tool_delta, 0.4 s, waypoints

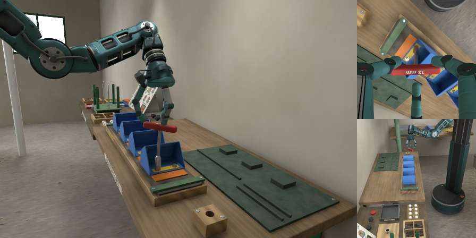R -57 171 654, 0 100 0, -59 0 81, 60, tips 0 -38 153, 33 19 153, -33 19 152. Base. Camera 1242, 1 26 97, 100 -4 0

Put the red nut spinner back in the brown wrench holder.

R492502509500499495492t500506500i495497500m505498500 B500500500
